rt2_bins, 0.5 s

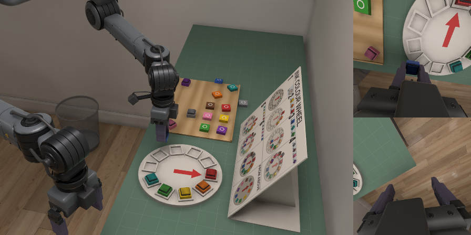R 349 -258 957, 0 0 -100, 0 -100 0, 94. L 283 163 877, 0 1 -100, 33 -94 -1, 31. Base. Camera 790 -589 1641, -41 68 -61, 85 53 2

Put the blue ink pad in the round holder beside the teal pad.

0 128 128 128 128 128 128 0 138 63 112 127 128 135 201 128 128 128
